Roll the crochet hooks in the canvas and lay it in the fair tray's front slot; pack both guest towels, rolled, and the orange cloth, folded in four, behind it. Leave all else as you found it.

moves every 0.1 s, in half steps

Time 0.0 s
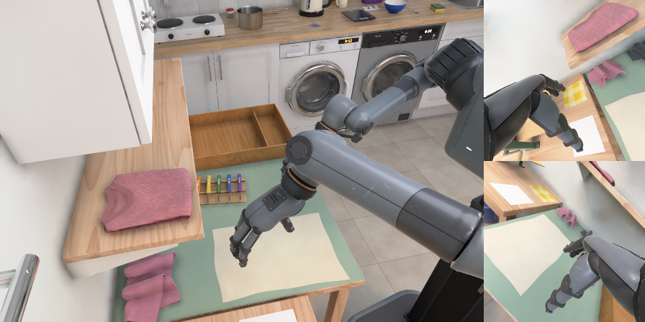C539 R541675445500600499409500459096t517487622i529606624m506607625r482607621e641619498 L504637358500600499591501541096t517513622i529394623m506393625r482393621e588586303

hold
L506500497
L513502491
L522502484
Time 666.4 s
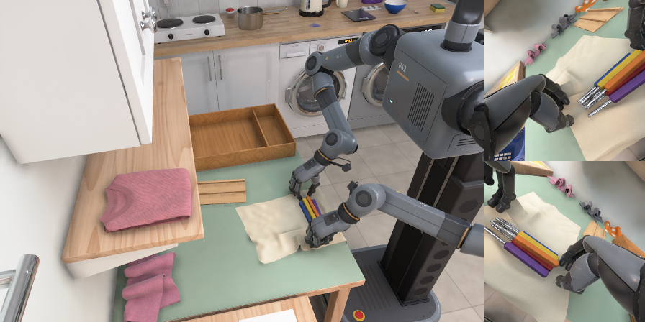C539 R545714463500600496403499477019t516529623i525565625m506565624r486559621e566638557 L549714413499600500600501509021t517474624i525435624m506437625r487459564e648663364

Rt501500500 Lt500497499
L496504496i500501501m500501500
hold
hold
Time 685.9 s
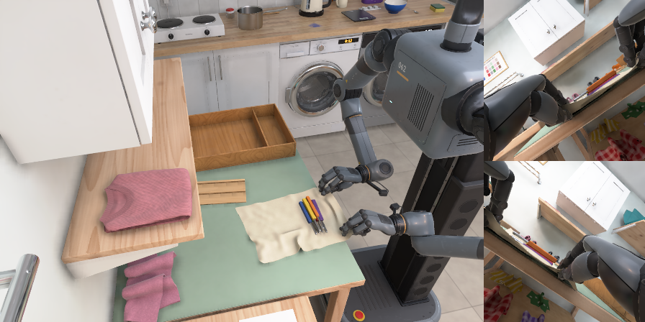C539 R562713464423561480441420486000t515541625i524551625m506552625r487548621e594661552 L570713421421560495560580504000t516464625i524449625m506451625r486457556e667655366

R492482499503502486500 L491482495503498486500
R492480497503502486500 L489480495502500484500e522484500
R490480497504500481500e488484515 L487480495502500482500e522484502
R488480497506500479500e486482518 L488482497502500478500
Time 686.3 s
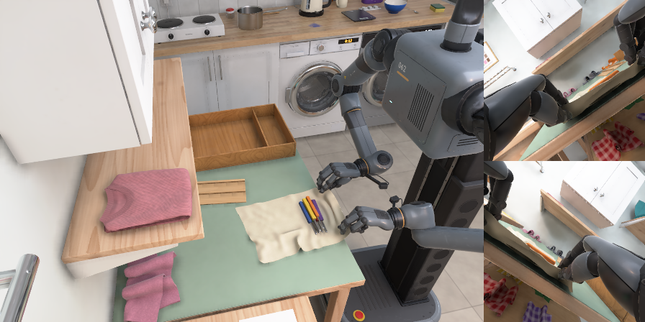C539 R560709464432571482431429484000t515541624i524551625m506552625r487548621e593658555 L568709420429571496571571505000t516464625i524449625m506451625r486457556e671652365

R486482497506500477500e490482517 L486482497503500476500
R484482498503502476500e492482515 L485482495503500476500
R484484498506502477500 L485484495501500476500
R482486498506500477500 L483486496501498476500
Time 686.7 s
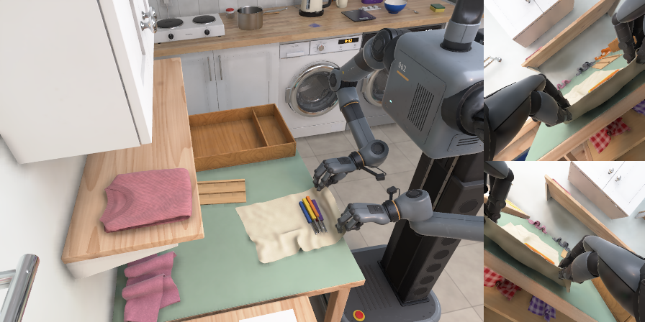C539 R557706463445583486419444482000t515542624i524551625m506553625r487548621e590654558 L565706420444583497583556507000t516464625i524449625m506451625r486457556e676650368

R479488496505500473500 L479486496501498474500
R479490496507500471500 L479488494501500470500
R477490496507500469500 L477492492503500468500
R475492495507500469500e476488502 L477494494503500468500
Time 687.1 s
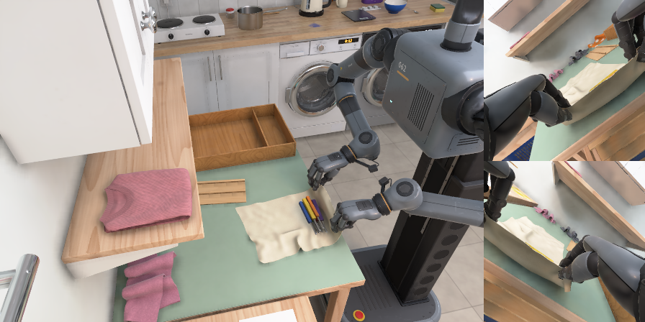C539 R553704463465593490409464480000t515542624i524552625m506553625r487548621e588651560 L561704419464593499593536508000t516464625i524449625m506451625r486457556e678653376

R473494495509500467500e470488499 L477496494502500466500
R474494497509500467500e472488497 L477498496502500464500
R476496497507500467500e473490493 L477498496502500466500
R477498496507502469500e471492491 L480498498503502468500
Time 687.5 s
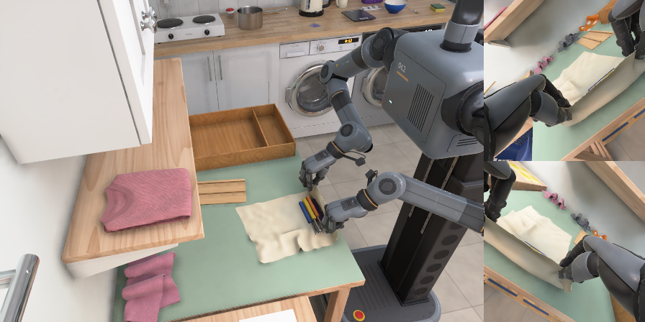C539 R549703462490599496403489478000t515543624i524552625m506553625r487548621e582648560 L557704418489599501599511508000t516464625i524449625m506451625r486457556e666661374

R479498496507502471500 L482498498503502470500
R481500496507500473500 L481500496503500470500
R481502496505500473500 L481502494503500472500
R480504498505500473500 L479504496501500474500
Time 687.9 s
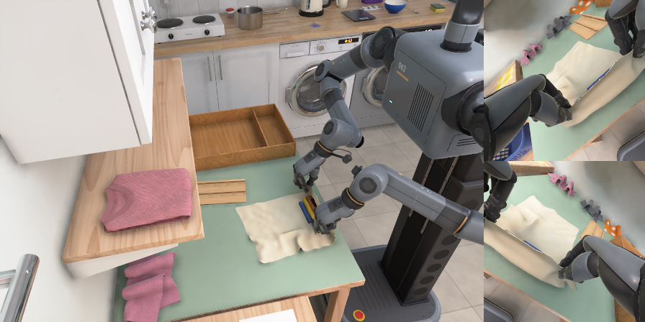C539 R546704461508600500403508478000t515543624i524552625m506553625r487548621e576647557 L554704417508600503599491508000t516464625i524449625m506451625r486457556e652667374

R482504498507500473500 L481504496501500472500
R482504498507500473500 L483504496503500472500
R483504496505500475500 L483504496503500474500
R486504497506500477500e472490485 L485504495501500476500
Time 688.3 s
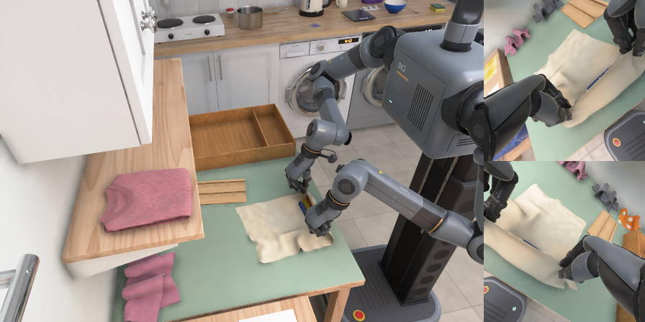C539 R542705460530595505407530479000t515543624i524552626m506553626r487548621e570646553 L550705417531595505595469507000t516464625i524449625m506451625r486457556e639671377

R486504499504500479500m500492496 L487504495500500480500
R488502497504500481500 L490504497500500482500
R492504499504500483500 L492504497502500484500
R492502499503502488500 L492504499503500488500
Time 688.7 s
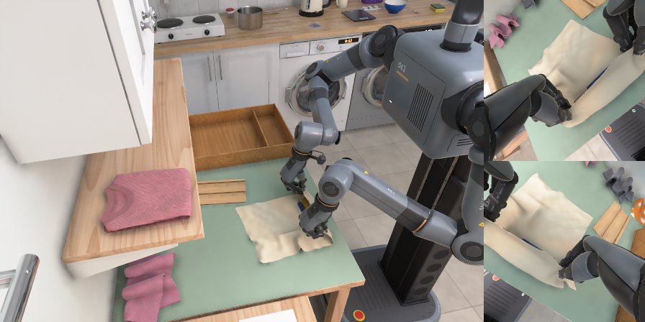C539 R540705460543590508412543480000t515543624i524553626m506553626r487548621e565645550 L548706416544590506590456507000t516464625i524449625m506451625r486457556e631672379

R496502498501500492500 L496502498501500492500
R496502500501500494500 L498500498499500494500
L500500498500500496500
hold
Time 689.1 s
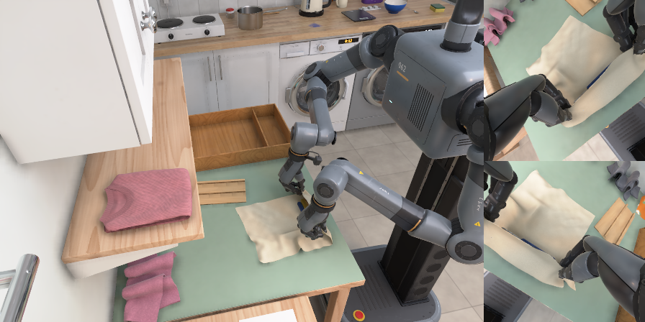C539 R540706460546588509414547481000t515543624i524553626m506553626r487548621e564645549 L548706416547588506588452507000t516464625i524449625m506451625r486457556e628673380

L500500500
hold
hold
hold
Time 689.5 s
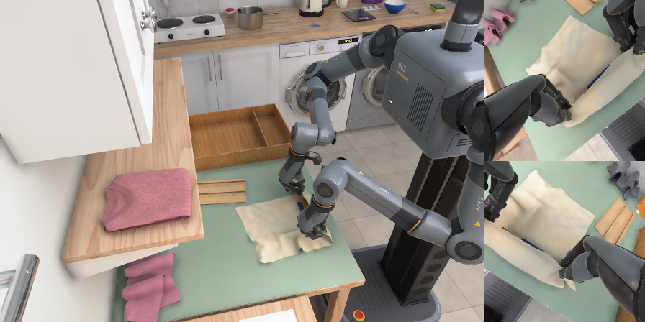C539 R540706460546588509414547481000t515543624i524553626m506553626r487548621e564645549 L548706416547588506588453507000t516464625i524449625m506451625r486457556e627673380

hold
hold
hold
hold
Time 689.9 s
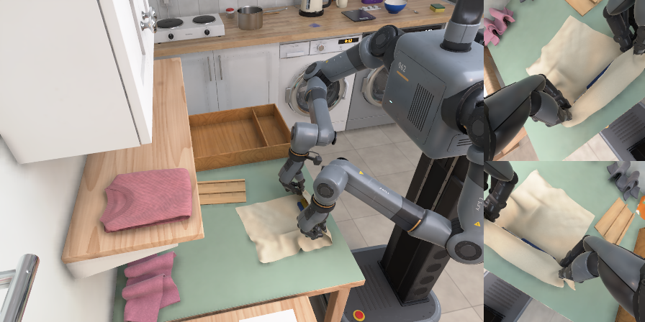C539 R540706460546588509414547481000t515543624i524553626m506553626r487548621e564645549 L548706416547588506588453507000t516464625i524449625m506451625r486457556e628673380

R498500500500500498500 L498502498500500498500
R494502499501500494500 L494504499500500496500
R488504499501500492500 L490504499499500492500
R486508499501500490500 L488506497501500490500
